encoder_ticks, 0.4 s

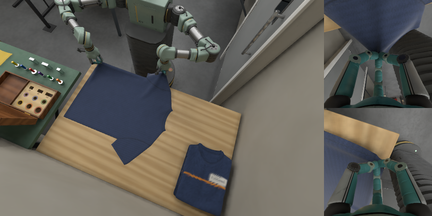R joints 100 49 -101 110 -117 102 43, 469 -251 857, 1 0 -100, -97 25 -1, 0, tips 0 -6 142, 7 2 143, -8 1 142. L joints 97 55 -92 127 -116 114 -38, 361 245 876, -12 0 -99, 29 -96 -4, 0, tips 0 9 143, 7 -3 143, -7 -3 142. Torso joints 255. Base. Camera 956 416 1822, -32 -8 -94, -36 93 4
3183,2609,901,3298,713,3207,2536,0,0,-6,142,7,2,143,-8,1,142,3149,2678,1006,3498,731,3340,1616,0,0,9,143,7,-3,143,-7,-3,142,255,0,0,2048

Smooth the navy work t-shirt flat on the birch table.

3189,2656,912,3417,704,3222,2602,18,0,10,131,-19,-10,122,19,-10,122,3148,2699,1025,3563,778,3363,1654,17,0,-10,131,-18,10,122,18,10,122,255,0,0,2048
